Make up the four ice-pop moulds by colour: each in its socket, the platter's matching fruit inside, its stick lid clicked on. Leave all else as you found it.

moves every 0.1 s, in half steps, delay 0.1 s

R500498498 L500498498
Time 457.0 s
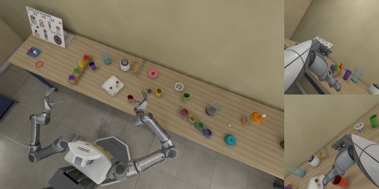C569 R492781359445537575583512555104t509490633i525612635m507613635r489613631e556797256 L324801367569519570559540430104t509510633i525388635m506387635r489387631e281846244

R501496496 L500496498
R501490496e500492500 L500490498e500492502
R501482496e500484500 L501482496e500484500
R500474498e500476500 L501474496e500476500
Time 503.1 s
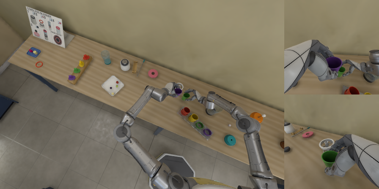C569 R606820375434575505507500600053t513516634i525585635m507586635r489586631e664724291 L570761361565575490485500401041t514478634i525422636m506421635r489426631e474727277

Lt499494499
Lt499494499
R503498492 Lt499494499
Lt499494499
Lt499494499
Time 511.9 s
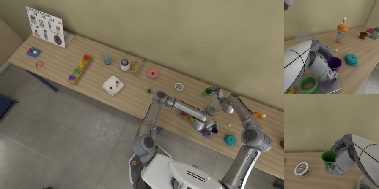C569 R641785371445575537556500583041t514522634i525579636m507579635r489574631e644691267 L649806295548575454431500428041t514478634i525422636m506421635r489426631e533760344

Rt499506499 L494546497t499494499
Rt499506499 L498540498t499494499
Rt499506499 L500528498t499494499
Rt499506499 L498514500502498500500t499494499
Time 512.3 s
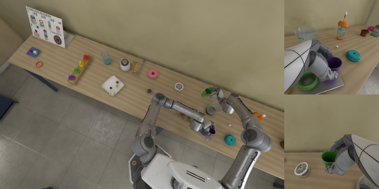C569 R640785371445575537556500583041t514522634i525579636m507579635r489574631e644691267 L649815295548575454431500428041t514478634i525422636m506421635r489426631e532765342

Rt498506499 L498504500t499494499
Rt498506499 L498500498t499494499
Rt498506499 Lt499494499
Rt498506499 Lt499494499
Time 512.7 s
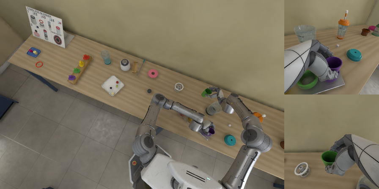C569 R640785371445575537556500583041t514522634i525579636m507579635r489574631e644691267 L649817295548575455431500427041t514478634i525421636m506421635r489426631e532767342

Rt498506499 Lt500497500i500502500m500501500
Rt498506499 Lt500501500i500499500m500499500
Rt498506499 Lr500499500
Rt498506499 Lt500501500i500499500m500499500
Rt498506499 Lt500501500i500499500m500499500r500498500
Rt498506499 Lt500502500i500498500m500498500r500497500
Rt498506499 Lt499504500i500495500m500495500r500495500
Rt498506499 Li500495500m500496500r500495500
Rt498506499 Lt500502500i500497500r500493500
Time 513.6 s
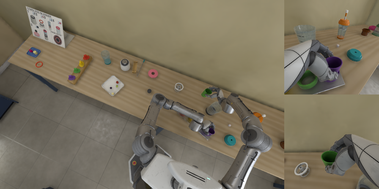C569 R640785371445575537556500583041t514522634i525579636m507579635r489574631e644691267 L649818295548575455431500427048t513482634i525418636m506418636r489423631e532767342

Rt498506499 Lr500494500
Rt498506499 L498476498t500499500
Rt498506499 L498444498i500501500
Rt498506499 L483430518500494500500
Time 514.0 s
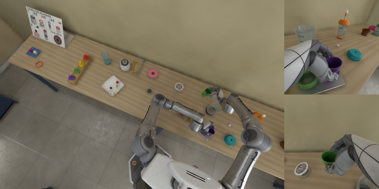C569 R640785371445575537556500583041t514522634i525579636m507579635r489574631e644691267 L648816295548575455431500427052t513483634i525415636m507415636r489416631e532766342

Rt498506499 L460440548500486500500
Rt498506499 L440456572500482500500
Rt499506499 L432470583500480500500
Rt499506499 L430480586500478500500
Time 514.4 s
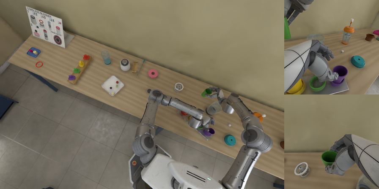C569 R641785371445575537556500583041t514522634i525579636m507579635r489574631e644691267 L642804304551575459438500422051t513483634i525416636m507415636r489415631e524759348

Rt499506499 L430486586500478500500
Rt499506499 L430488586500478500500
Rt499506499 L432490585500480502500
Rt499506499 L432490587500480502500
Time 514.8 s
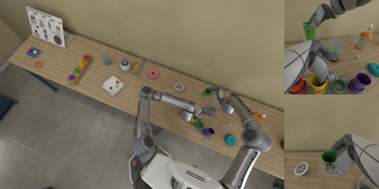C569 R640785371445575537556500583041t514522634i525579636m507579635r489574631e644691267 L628800324558575468451500413051t513483634i525416636m507415636r489415631e506755352

Rt499506499 L432490585500478500500
R499500478500502500500t499506499 L430492586500478500500
R496504451500504500500t499506499 L432492585502478502500e438470498
R496508422500506500500t499506499 L432492585502478502500e444466497
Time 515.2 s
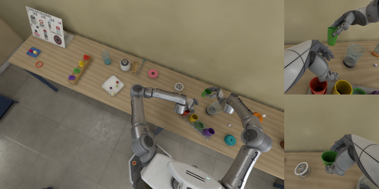C569 R640785369446575537557500582041t514522634i525579636m507579635r489574631e650690263 L612799346562575478467500406051t513483634i525416636m507415636r489415631e487748353

R495514400500506502500t499506499 L434490583500478500500
R495516390500506502500t499506499 L434492583500478500500
R491516387500506502500t499506499e608582389 L434492585500478502500
R489516389500506500500t499506499e576564404 L430492588502478502500
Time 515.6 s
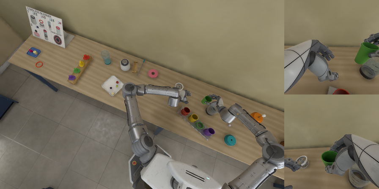C569 R639788350448575540561500579041t514522634i525579636m507579635r489574631e676704239 L599797365564576488482500402051t513483634i525416636m507415636r489415631e475741351

R486518393502506500500t499506499e556550414 L428490588502478500500
R486524393502506502500t499506499e545552420 L430492586500478500500
R490530393500506502500t499506499 L432492585500478500500
R494538398498506502500t499506499 L442492576502480500500
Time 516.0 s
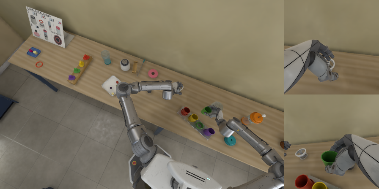C569 R636791330450575543565499576041t514522634i525579636m507579635r489574631e685712224 L586796383565576497496499400051t513483634i525416636m507415636r489415631e468737350

R493546404500506500500t499506499 L452494563502484500500
R494550424500506500500t499506499 L470494540500490502500
R496554451t499506499e506566464 L485496516500494502500
R496542475500502502500t499506499e501556478
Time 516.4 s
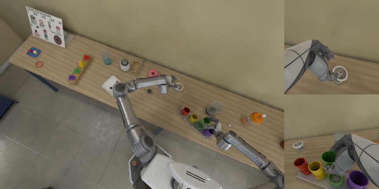C569 R634802310453575546569499573041t514522634i525579636m507579635r489573631e690727208 L576795397564576504507499400051t513483634i525416636m507415636r489415631e464733348

R500520490t499506499
Rt499506499
Rt499506499
R498498498t499506499
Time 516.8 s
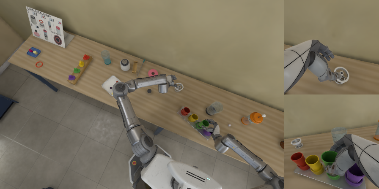C569 R634806309452575546569500572041t514522634i525579636m507579635r489574631e690731206 L576795397564577505508500400051t513483634i525416636m507415636r489415631e464734348

Rt499506499
Rt499506499
R500500500t499506499 L500498498
Rt499506499
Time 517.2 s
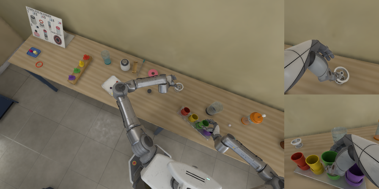C569 R634806309452575546569500572041t514522634i525579636m507579635r489574631e690731206 L576795397564577505508500400051t513483634i525416636m507415636r489415631e464734348

Rt499506499
Rt499506499
Rt499506499
R498502498500500498500t499506499
R498516498499502496500t499506499
R498532500499502496500t499506499
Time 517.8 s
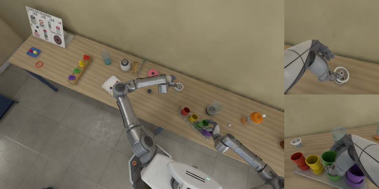C569 R634807309453575546569499572041t514522634i525579636m507579635r489574631e690732207 L576795397564577505508500400051t513483634i525416636m507415636r489415631e464734348

R498542498t499506499e494546499
R498542498t499506499e494556489
R501532496t499506499e494548487
R501520496t499506499e495532491
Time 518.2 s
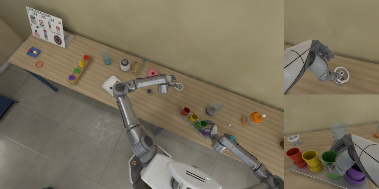C569 R634815309454576545570499572041t514522634i525579636m507579635r489574631e689740206 L576795398564577505508500400051t513483634i525416636m507415636r489415631e464734348

R498508498t499506499
R498502498t499506499
Rt499506499
Rt499506499
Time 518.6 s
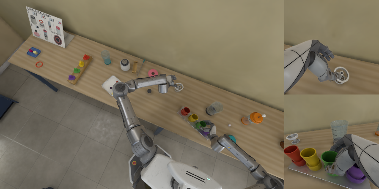C569 R634817309454576546570499572041t514522634i525579636m507579635r489574631e688744205 L576795397564577505508500400051t513483634i525416636m507415636r489415631e464734348

Rt499504500i500498500m500498500
Rt500501500i500499500m500499500
Rt500499500i500501500m500501500r500501500
hold
Rt500499500i500501500m500501500r500502500
Ri500501500m500502500r500502500
Rt499497500i500504500m500504500r500504500
Rt499496500i500504500m500504500r500504500
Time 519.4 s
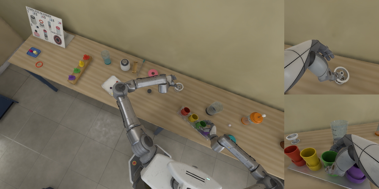C569 R634817309454576546570499572045t514520634i525580636m507581636r489576631e688744205 L576795398564577505508500400051t513483634i525416636m507415636r489415631e464734348

Ri500504500m500503500r500507500
Rr500508500
Rr500506500
hold
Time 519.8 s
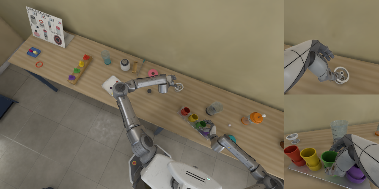C569 R634817309454576546570499572052t513516634i525585636m507585636r489584631e688744205 L576795398564577505508500400051t513483634i525416636m507415636r489415631e464734348

R500492498
R500462498
R502432500500504500500
R506412515500516500500
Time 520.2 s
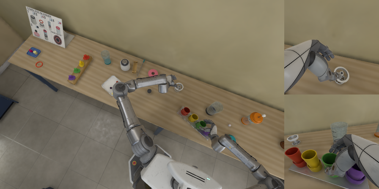C569 R634813309455576546570499571052t513516634i525585636m507585636r489586631e688742205 L576795398564577505508500400051t513483634i525416636m507415636r489415631e464734348

R511410532500526500500
R514426543498528500500
R514450541498524502500e493476543
R508474524
